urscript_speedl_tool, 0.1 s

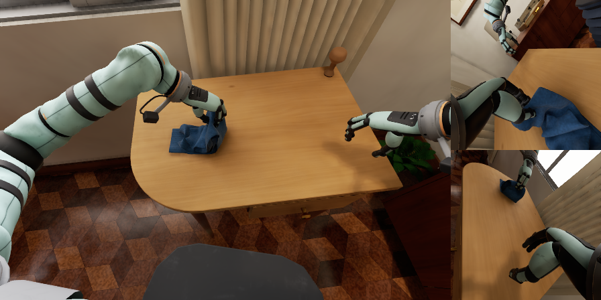R 287 395 233, 0 100 -1, -69 0 72, 47, tips 13 10 104, 18 69 105, 4 69 105. L -41 420 318, 11 99 7, -99 11 2, 3, tips 11 -29 105, 18 -44 106, 4 -45 106. Base. Camera 650, -2 87 49, 100 3 0

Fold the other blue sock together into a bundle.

speedl(in_tool([0.000, 0.000, 0.000, 0.00, 0.00, 0.00]), a=5) # right
rq_move(107) # right
set_thumb([0.000, 0.000, 0.000]) # right
set_index([0.000, 0.000, 0.000]) # right
set_middle([0.000, 0.000, 0.000]) # right
speedl(in_tool([0.012, 0.142, -0.035, 0.22, -0.06, -0.69]), a=5) # left
rq_move(255) # left
set_thumb([0.000, 0.000, 0.000]) # left
set_index([-0.003, 0.011, -0.002]) # left
set_middle([0.000, 0.000, 0.000]) # left
set_base([0.000, 0.000, 0.00])
